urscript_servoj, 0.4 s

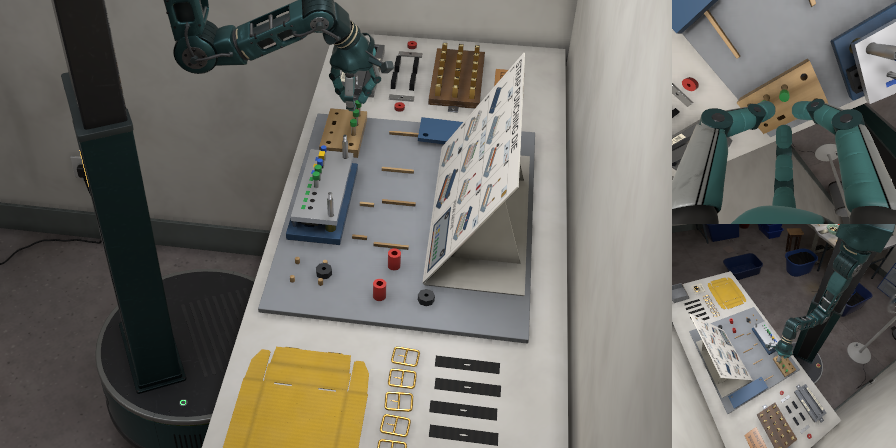R joints 23 -1 118 16 -79 158, 406 -108 128, 1 0 -100, -100 -1 -1, 22, tips 0 -20 152, 16 9 152, -16 9 152. Torso joints 841. Base. Camera -193 -1729 1358, 24 70 -68, 94 -34 -2
servoj([0.4057, -0.0258, 2.0573, 0.2741, -1.3768, 2.7620])
rq_move(218)
set_thumb([0.000, -0.020, 0.152])
set_index([0.016, 0.009, 0.152])
set_middle([-0.016, 0.009, 0.152])
set_torso([0.841])
set_base([0.000, 0.000, 0.0000])

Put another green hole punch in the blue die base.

servoj([0.4032, -0.0473, 1.9633, 0.2743, -1.2705, 2.7306])
rq_move(217)
set_middle([-0.017, 0.009, 0.152])
